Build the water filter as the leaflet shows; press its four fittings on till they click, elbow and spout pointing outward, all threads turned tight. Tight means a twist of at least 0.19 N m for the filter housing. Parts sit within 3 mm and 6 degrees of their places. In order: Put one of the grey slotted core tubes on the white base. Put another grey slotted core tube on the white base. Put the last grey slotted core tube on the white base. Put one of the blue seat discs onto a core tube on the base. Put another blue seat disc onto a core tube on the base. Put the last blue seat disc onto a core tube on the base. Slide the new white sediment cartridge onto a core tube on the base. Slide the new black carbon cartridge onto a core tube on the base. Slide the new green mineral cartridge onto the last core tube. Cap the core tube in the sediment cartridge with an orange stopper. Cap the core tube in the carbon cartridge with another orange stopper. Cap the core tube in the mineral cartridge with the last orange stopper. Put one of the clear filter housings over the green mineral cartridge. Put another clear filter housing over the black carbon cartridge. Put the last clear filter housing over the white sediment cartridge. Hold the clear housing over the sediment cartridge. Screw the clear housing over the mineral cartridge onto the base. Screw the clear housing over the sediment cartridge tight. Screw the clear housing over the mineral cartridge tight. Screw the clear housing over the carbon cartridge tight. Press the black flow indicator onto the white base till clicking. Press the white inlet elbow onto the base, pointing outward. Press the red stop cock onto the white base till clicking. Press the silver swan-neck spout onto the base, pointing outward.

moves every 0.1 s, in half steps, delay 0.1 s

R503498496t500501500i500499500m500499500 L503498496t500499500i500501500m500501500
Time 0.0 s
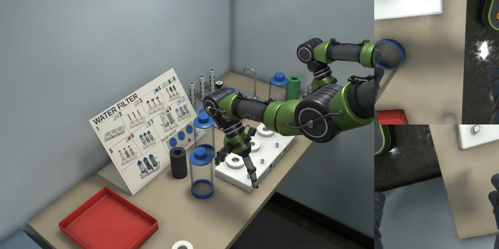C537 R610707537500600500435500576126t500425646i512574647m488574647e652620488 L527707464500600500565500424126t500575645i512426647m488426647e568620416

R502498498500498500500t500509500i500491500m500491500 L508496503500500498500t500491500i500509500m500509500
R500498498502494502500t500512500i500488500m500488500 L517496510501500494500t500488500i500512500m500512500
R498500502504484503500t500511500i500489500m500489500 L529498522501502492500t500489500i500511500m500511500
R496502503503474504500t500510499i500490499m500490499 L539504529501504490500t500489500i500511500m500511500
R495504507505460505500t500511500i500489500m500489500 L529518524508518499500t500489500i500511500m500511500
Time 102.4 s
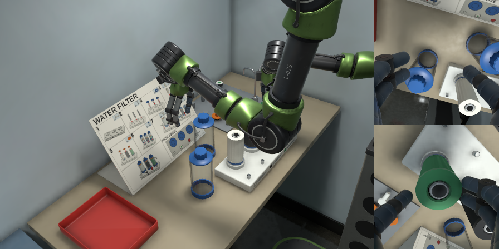C537 R563698546500600495509495401061t500460645i512539646m488539647e647641505 L485676501491600495550508586066t500542646i512459647m488459647e546642435

R384500584
R377538595500500500500
R380574597
R387594596506500503500
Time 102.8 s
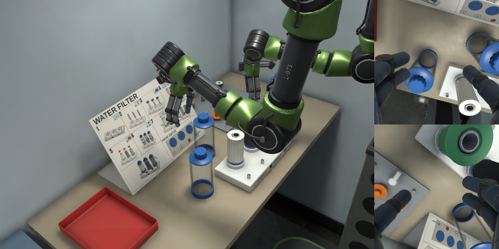C537 R547696557502600492509492401063t500459646i512539646m488540646e628643511 L485676501491600495550508586066t500542646i512459647m488459647e546642435

R395604591
R402602586
R413590575
R427576565
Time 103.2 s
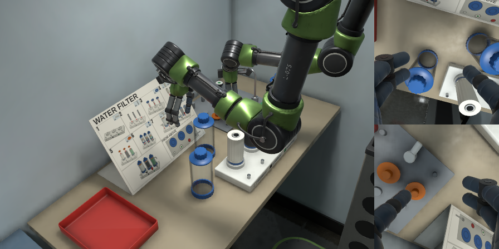C537 R530711572502600494509494401063t500459646i512539646m488540646e607641520 L485676501491600495550508586066t500542646i512459647m488459647e546642435

R447556548
R466538530501500504500
R484520516
hold
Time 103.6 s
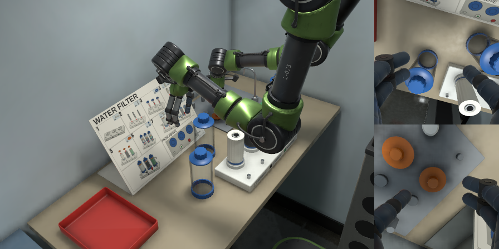C537 R519722581501600494509494401063t500459646i512539646m488540646e593636529 L485677501491600495550508586066t500542646i512459647m488459647e546642435

hold
hold
hold
hold
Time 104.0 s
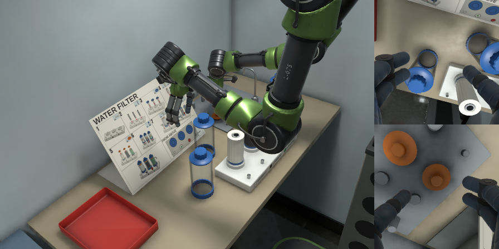C537 R519723582500600495509495401063t500459646i512539646m488540646e592635529 L486676500491600495550508586066t500542646i512459647m488459647e546642435

hold
R500512498t500504500i500496500m500496500
R502526498500498500500t500505500i500495500m500495500
R502540498t500505500i500495500m500495500
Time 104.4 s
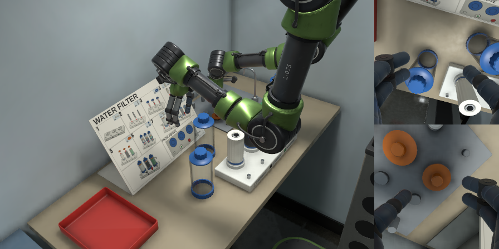C537 R519724582500600495509495401060t500461646i512538646m488538647e592635530 L485676501491600495550508586066t500542646i512459647m488459647e546642435

R500544498t500505500i500495500m500495500
R500540498t500505500i500495500m500495500
R502532498t500505500i500495500m500495500
Rt500506500i500495500m500495500
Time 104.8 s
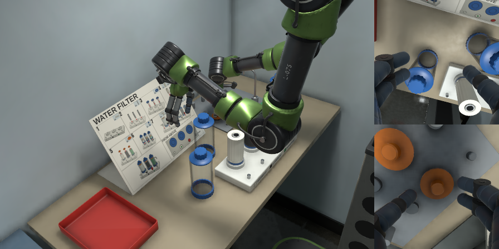C537 R518730582500600495510495401048t500467646i512532647m488533647e588633531 L485676501491600495550508586066t500542646i512459647m488459647e546642435

Rt500506500i500495500m500495500
Rt500506500i500495500m500495500
Rt500506500i500495500m500495500
Rt500506500i500495500m500495500
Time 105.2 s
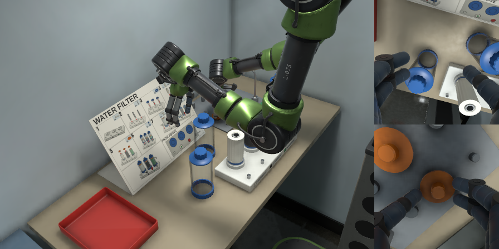C537 R519732582500600495510495401035t500474646i512526647m488527647e587632532 L485676501491600495550508586066t500542646i512459647m488459647e546642435

Rt500506500i500495500m500495500
Rt500506500i500495500m500495500
Rt500506500i500495500m500495500
Rt500506500i500495500m500495500
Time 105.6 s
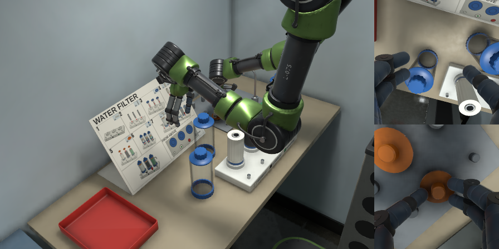C537 R519732582500600495510495401022t500481646i512521647m488521647e587632532 L485676501491600495550508586066t500542646i512459647m488459647e546642435

Rt500506500i500495500m500495500
Rt500506500i500495500m500495500
Rt500506500i500495500m500495500
Rt500500499i500499500m500495500
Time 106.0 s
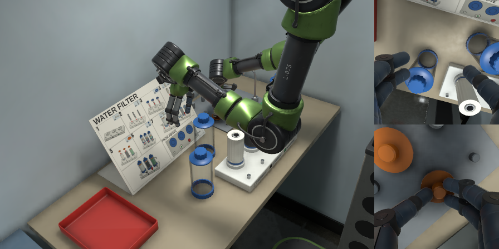C537 R518732582500600495510495401011t500487646i512516647m488515647e587632532 L485676501491600495550508586066t500542646i512459647m488459647e546642435

Rt500500499m500495500
Rt500503499i500498499m500499500
Rt500507498i500496499m500499499
Rt500510497i500494498m500497498
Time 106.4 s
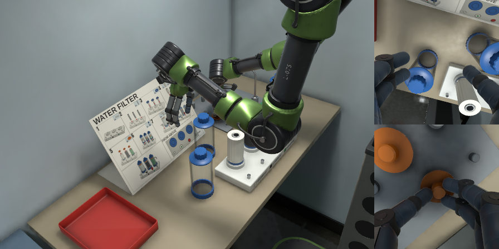C537 R519732582500600495510495401010t500487646i512516647m488513647e587632532 L485676501491600495550508586066t500542646i512459647m488459647e546642435

hold
Ri500493498
Rm500496499
hold
hold
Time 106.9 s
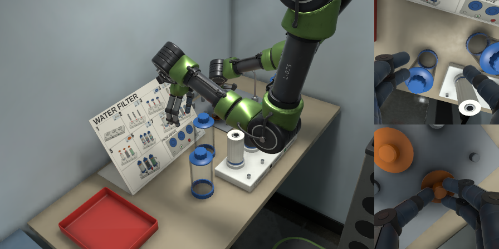C537 R518732582500600495510495401008t500489646i512516647m488512646e587632532 L485676501491600495550508586066t500542646i512459647m488459647e546642435

R502486498i500492497m500496498
R502472498
R503446496
R503424490500498500500t500508496m500496498
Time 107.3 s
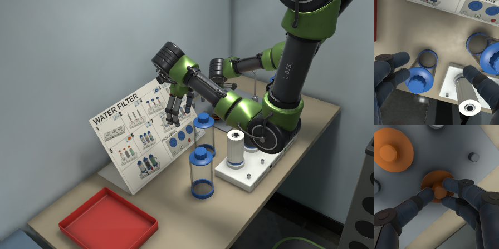C537 R519731582500600495510495401008t500489646i512516647m488512646e588633532 L485676501491600495550508586066t500542646i512459647m488459647e546642435

R506404467500494498500
R511396435500486498500t500509496i500491497m500495498
R513396399502478498500
R519400373502472500500
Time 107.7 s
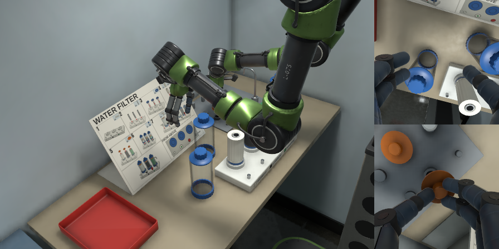C537 R519718578501600495513495401007t500489645i512516647m488512646e596637526 L485676501491600495550508586066t500542646i512459647m488459647e546642435

R521408354502470500500
R522414346500468500500
R523418340500466500500
R523422338500464500500
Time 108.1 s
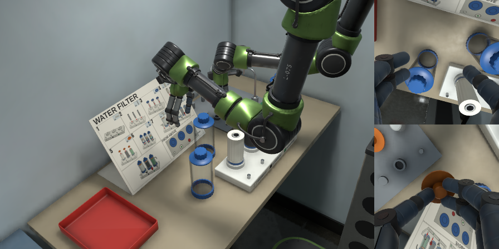C537 R522703557501600497527497404007t500489645i512516647m488512646e608641517 L485676500491600495550508586066t500542646i512459647m488459647e546642435

R526428336500462500500
R528436336500462500500
R527446338500464500500
R526456344500466500500
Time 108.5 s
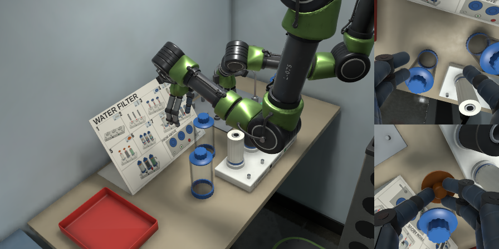C537 R525692532501600498546498411007t500489645i512516647m488512646e618643512 L485676501491600495550508586066t500542646i512459647m488459647e546642435

R524468364500470500500
R519480386500474500500
R515490415500480500500
R510496441500486500500
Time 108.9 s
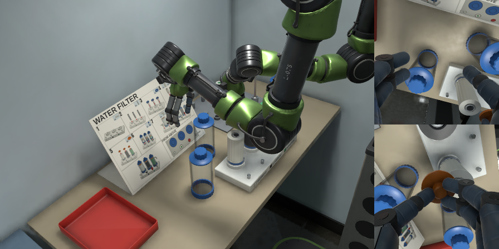C537 R528686511501600500560499420007t500489645i512516647m488512646e622643511 L485676500491600495550508586066t500542646i512459647m488459647e546642435

R506498467
R504498482498496500500
hold
hold
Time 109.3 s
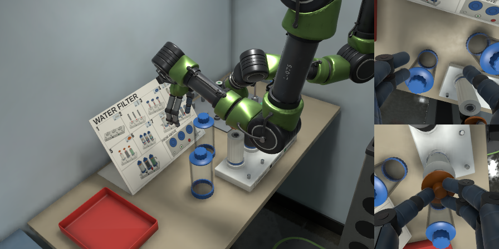C537 R529685503501600500565499424007t500489645i512516647m488512646e623643511 L485676501491600495550508586066t500542646i512459647m488459647e546642435

hold
hold
R502510500502500498500
R502520500
R502532500504500497500
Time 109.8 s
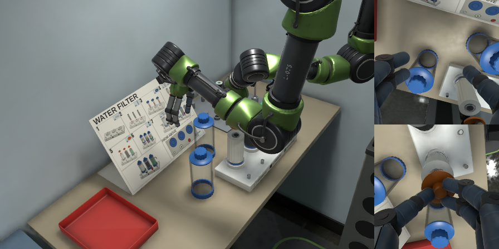C537 R529685503501600499565498424007t500489645i512516647m488512646e623643511 L485676500491600496550508586066t500542646i512459647m488459647e546642435

R500538500504500497500
R500538500t500508497i500490496
R502534500
R502530500
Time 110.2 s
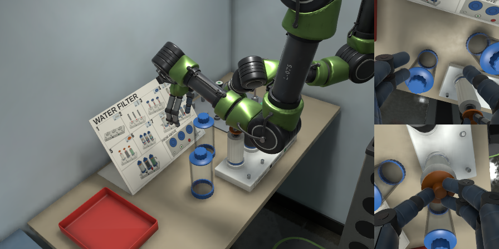C537 R529691503503600501565499424007t500489645i512516647m488512646e622643511 L485676500491600495550508586066t500542646i512459647m488459647e546642435

R502526500
hold
hold
hold
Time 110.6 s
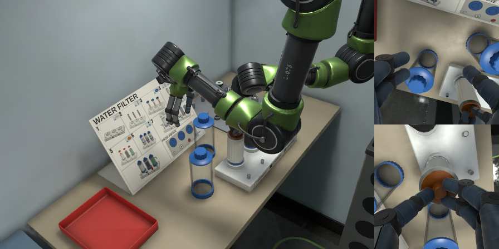C537 R529695503504600502565499424007t500489645i512515647m488512646e622643511 L485676500491600496550508586066t500542646i512459647m488459647e546642435

R502502498
hold
hold
hold
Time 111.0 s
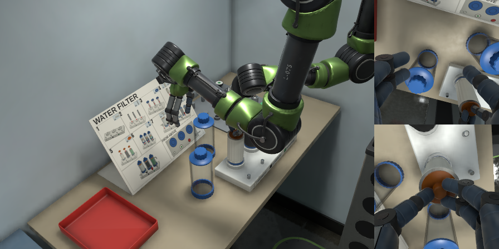C537 R529696503504600502565499424007t500489646i512515646m488512646e622643511 L485676500491600496550508586066t500542646i512459647m488459647e546642435

hold
R504500501
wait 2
Rt500505499i500495499m500498500
R502498500t500500499i500499500m500500501
R502496500t500499500i500502500m500502500
R502494500t500497500i500503500m500503500
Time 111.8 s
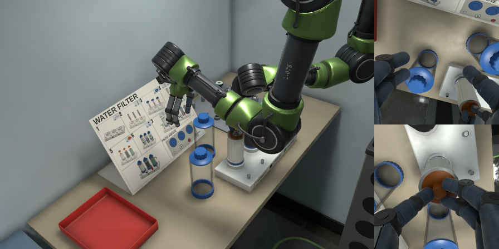C537 R529696503504600502565499424008t500488646i512515647m488512646e622643511 L485676500491600496550508586066t500542646i512459647m488459647e546642435

R502482500t500497500i500504500m500504500
R502470502t500490500i500508500m500509500
R501456522500506500500t500484500i500514500m500515501
R501454551498514500500i500510500m500512501
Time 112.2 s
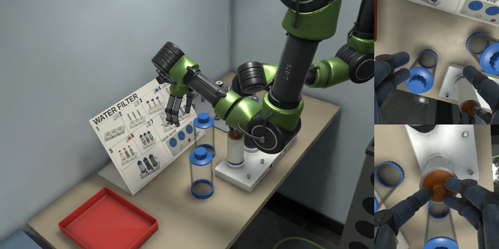C537 R529694503504600502565499424018t500483646i512520647m488516646e622643511 L485676501491600495550508586066t500542646i512459647m488459647e546642435

R500468593498528500500i500505499m500508500
R499490631496538499500
R500518657496544499500
R500540669498548500500
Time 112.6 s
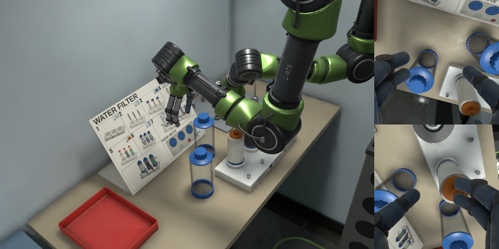C537 R529689515504600500556498417041t500470646i512529646m488528647e622643511 L485676500491600496550508586066t500542646i512459647m488459647e546642435

R502558670500548500500
R502572668502548502500
R505580664502546502500
R505584662502544502500
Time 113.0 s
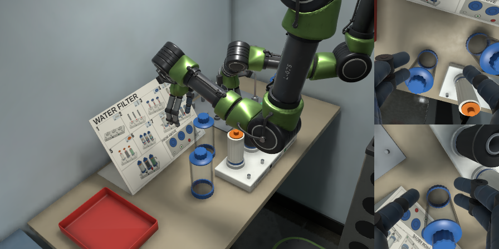C537 R529696541504600497533496406042t500470646i512529646m488529646e618643513 L485676501491600496550508586066t500542646i512459647m488459647e546642435

R507584662502544502500
R507584664502544502500
R507578660502542502500
R508572652499540504500
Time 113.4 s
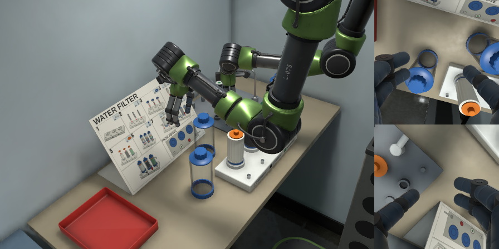C537 R529709566502600496510495401042t500470646i512529646m488529646e609641518 L485676500491600496550508586066t500542646i512459647m488459647e546642435

R509562634499534504500
R508550610499530504500
R507536582502522502500
R505524553502514502500
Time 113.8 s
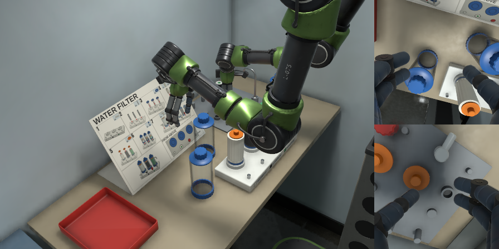C537 R530720588500600494490494401042t500470646i512529646m488529646e598637529 L485676501491600495550508586066t500542646i512459647m488459647e546642435

R504512531
hold
R503500504502502500500
hold
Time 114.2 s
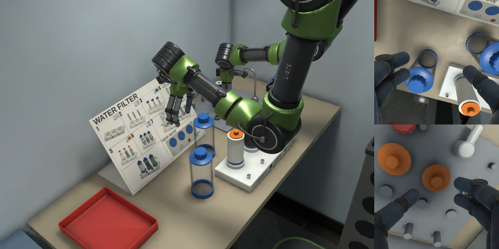C537 R531723595499600495484494401042t500470646i512529646m488529646e594635534 L485676501491600495550508586066t500542646i512459647m488459647e546642435

hold
hold
R500512498t500506499i500497500m500496500
R499524496i500496500
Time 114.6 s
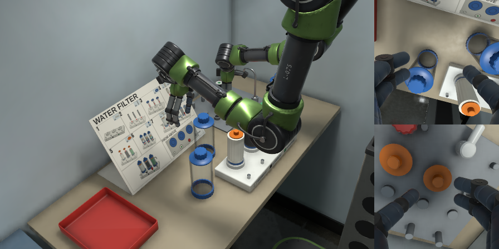C537 R531723595499600495483495402042t500470646i512529646m488529646e594635534 L485676501491600495550508586066t500542646i512459647m488459647e546642435

R499538496t500506500i500496501m500496501
R499542496t500505500i500496501m500496500
R500538498500500498500t500505500i500496500m500495500
R502530498t500505500i500495500m500494500
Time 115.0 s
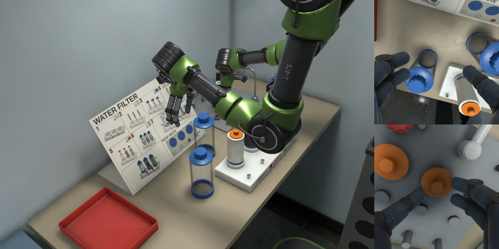C537 R530729595499600495483495402030t500477646i512525647m488524647e592634535 L485676501491600495550508586066t500542646i512459647m488459647e546642435

Rt500505500i500495500m500495500
Rt500505500i500495500m500495500
R502502498t500505500i500495500m500495500
Rt500505500i500495500m500495500
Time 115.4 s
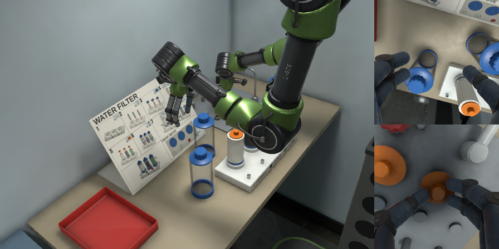C537 R530732595500600495483495402018t500483645i512519647m488518647e589632537 L485676501491600495550508586066t500542646i512459647m488459647e546642435

Rt500505500i500495500m500495500
Rt500505500i500495500m500495500
Rt500499500i500495500m500499500
Rt500502499i500499499m500498499
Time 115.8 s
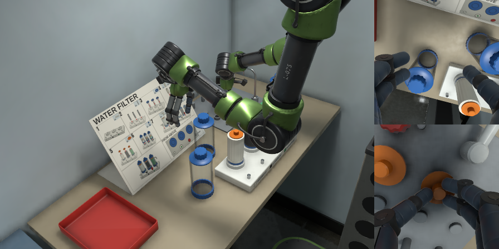C537 R530732595500600495483495402010t500487646i512515647m488514647e589632537 L485676501491600495550508586066t500542646i512459647m488459647e546642435

Rt500506497i500497498m500495498
Rt500510496i500495497m500493497
Rt500510496i500494498
hold
